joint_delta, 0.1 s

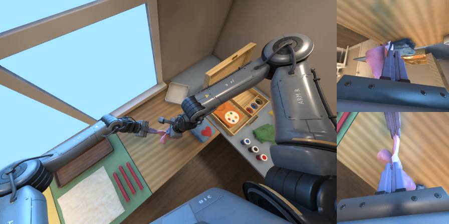R joints 100 38 -125 132 -44 -20 -70, 348 -90 266, 15 31 -94, 89 -45 0, 3. L joints 72 27 -107 87 -38 23 28, 406 -17 184, -31 -64 -70, 85 -51 10, 2. Torso joints 572. Base. Head -25 67. Camera 213 -24 902, 36 -17 -92, -42 -91 0

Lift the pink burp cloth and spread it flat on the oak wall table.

R489497494492510492489497 L494494494489507502495498 T515 B500500500
